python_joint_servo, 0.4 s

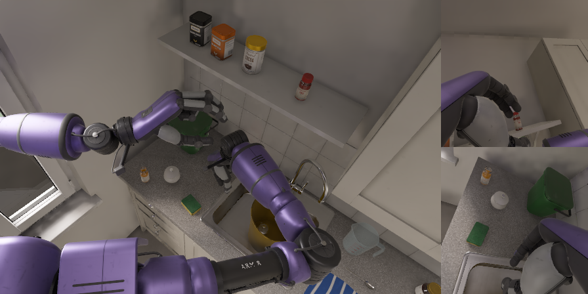R joints 20 77 -28 107 71 -72 2, 573 -684 1138, -34 -21 -92, 87 30 -39, 16, tips 27 51 216, 28 111 218, 11 76 127, -17 71 113, -37 69 102. L joints 87 -14 -90 85 -29 -22 132, 502 -597 1618, -2 -91 -42, -33 40 -85, 66, tips 26 -36 218, 41 -128 220, 11 -128 219, -17 -70 115, -38 -68 104. Torso joints 792. Camera -101 -496 2292, 61 -14 -78, -11 -99 8
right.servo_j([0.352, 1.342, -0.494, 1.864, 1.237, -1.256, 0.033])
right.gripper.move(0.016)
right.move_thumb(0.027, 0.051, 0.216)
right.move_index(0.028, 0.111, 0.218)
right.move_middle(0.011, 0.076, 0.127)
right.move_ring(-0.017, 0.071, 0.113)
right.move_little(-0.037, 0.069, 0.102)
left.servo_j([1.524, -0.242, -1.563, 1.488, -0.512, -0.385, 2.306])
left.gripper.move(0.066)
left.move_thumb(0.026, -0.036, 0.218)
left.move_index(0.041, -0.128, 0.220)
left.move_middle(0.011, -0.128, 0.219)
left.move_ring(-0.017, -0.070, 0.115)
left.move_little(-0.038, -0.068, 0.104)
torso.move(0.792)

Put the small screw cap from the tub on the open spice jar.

right.servo_j([0.330, 1.397, -0.500, 1.735, 1.343, -1.301, -0.080])
right.gripper.move(0.026)
right.move_thumb(0.026, 0.045, 0.218)
right.move_index(0.026, 0.119, 0.219)
right.move_middle(0.011, 0.076, 0.130)
right.move_ring(-0.017, 0.070, 0.116)
right.move_little(-0.036, 0.069, 0.104)
left.servo_j([1.239, -0.241, -1.553, 1.525, -0.620, -0.550, 2.326])
left.move_index(0.042, -0.128, 0.219)
left.move_little(-0.037, -0.069, 0.104)
torso.move(0.790)
